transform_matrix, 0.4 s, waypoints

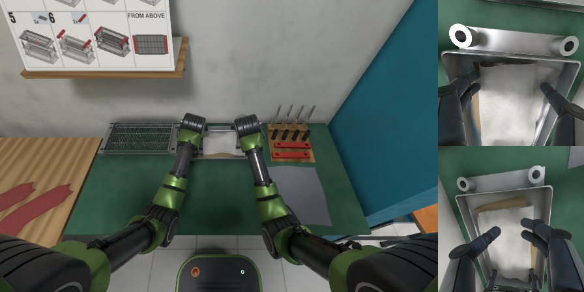R 629 -95 867, 14 0 -99, -99 1 -14, 33, tips 0 -26 146, 12 24 147, -12 24 147. L 649 89 824, 4 0 -100, 100 -1 4, 100, tips 0 59 146, 12 -58 147, -12 -59 146. Base. Head 0 55. Camera 106 0 1573, 57 0 -82, 0 -100 0
right matrix: -0.007 -0.991 0.137 0.629 -1.000 0.007 0.000 -0.095 -0.001 -0.137 -0.991 0.867; gripper: 0.033; thumb: 0.000 -0.026 0.146; index: 0.012 0.024 0.147; middle: -0.012 0.024 0.147
left matrix: 0.010 0.999 0.044 0.649 1.000 -0.010 -0.001 0.089 0.000 0.044 -0.999 0.824; gripper: 0.100; thumb: 0.000 0.059 0.146; index: 0.012 -0.058 0.147; middle: -0.012 -0.059 0.146
base: 0.000 0.000 0.000
head: -0.001 0.959

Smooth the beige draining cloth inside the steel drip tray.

right matrix: -0.007 -0.991 0.137 0.629 -1.000 0.007 0.000 -0.094 -0.001 -0.137 -0.991 0.867; gripper: 0.034; middle: -0.012 0.025 0.147
left matrix: 0.010 0.999 0.049 0.648 1.000 -0.010 0.000 0.089 0.001 0.049 -0.999 0.830; gripper: 0.098; thumb: 0.000 0.059 0.145; index: 0.012 -0.057 0.146; middle: -0.012 -0.056 0.146
